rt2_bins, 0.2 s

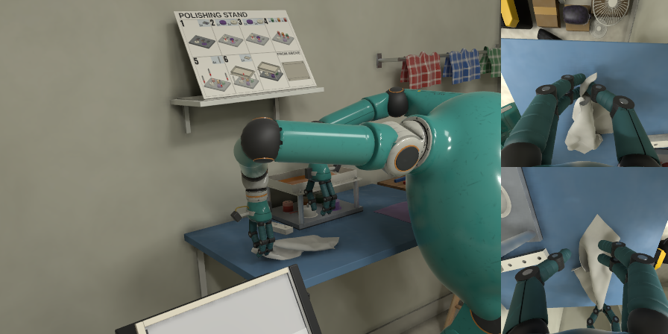R 414 179 100, -1 0 -100, -100 -1 1, 40, tips 0 -29 146, 12 28 147, -12 28 147. L 371 428 43, -1 -1 -100, 100 -1 -1, 0, tips 0 8 147, 12 -6 148, -12 -7 148. Base. Camera -725 1092 558, 84 -50 -21, -52 -85 -7

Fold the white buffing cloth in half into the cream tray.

0 126 127 126 128 128 120 175 128 128 128 128 128 128 128 128 128 123 126 122 127 127 129 255 128 128 128 128 128 128 128 128 128 128 128 128
